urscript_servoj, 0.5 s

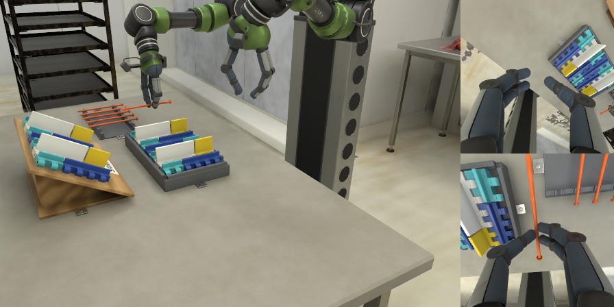R joints 2 2 91 39 -87 98, 486 -167 98, 0 -1 -100, -17 -98 1, 0, tips 0 -10 145, 12 8 146, -12 8 146. L joints 13 2 113 39 -100 118, 482 240 232, 0 0 -100, 48 -88 0, 22, tips 0 20 145, 12 -19 147, -12 -19 147. Torso joints 826. Base. Camera 1066 879 482, -58 -69 -42, -77 64 1
servoj([0.0348, 0.0279, 1.5913, 0.6812, -1.5182, 1.7095]) # right
rq_move(254) # right
set_thumb([0.000, -0.010, 0.145]) # right
set_index([0.012, 0.008, 0.146]) # right
set_middle([-0.012, 0.008, 0.146]) # right
servoj([0.2190, 0.0321, 1.9794, 0.6781, -1.7379, 2.0673]) # left
rq_move(211) # left
set_thumb([0.000, 0.020, 0.145]) # left
set_index([0.012, -0.019, 0.147]) # left
set_middle([-0.012, -0.019, 0.147]) # left
set_torso([0.826])
set_base([0.000, 0.000, 0.0000])

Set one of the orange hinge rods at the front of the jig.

servoj([-0.3497, -0.2541, 1.8295, 0.6230, -1.2444, 1.9898]) # right
rq_move(255) # right
set_thumb([0.000, 0.005, 0.138]) # right
set_index([0.012, -0.003, 0.142]) # right
set_middle([-0.012, -0.003, 0.142]) # right
servoj([0.2185, 0.0345, 1.9757, 0.6779, -1.7365, 2.0669]) # left
rq_move(210) # left
set_middle([-0.012, -0.020, 0.147]) # left
set_base([0.000, 0.000, -0.0001])
